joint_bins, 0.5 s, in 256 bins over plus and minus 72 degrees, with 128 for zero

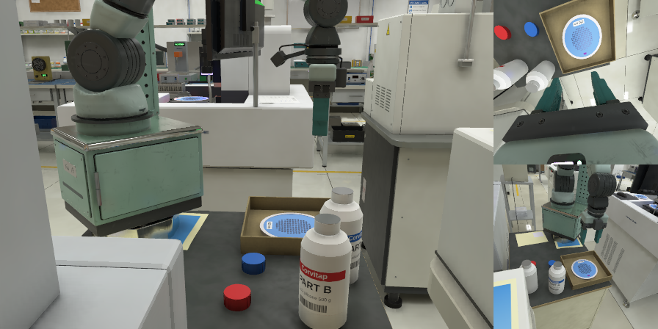R joints -37 25 10 115 -6 41 10, 304 270 251, 0 0 -100, -65 76 0, 57. Camera 829 -372 410, -73 62 -28, 65 76 -1

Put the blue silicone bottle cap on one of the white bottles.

163 134 139 156 103 98 48 155
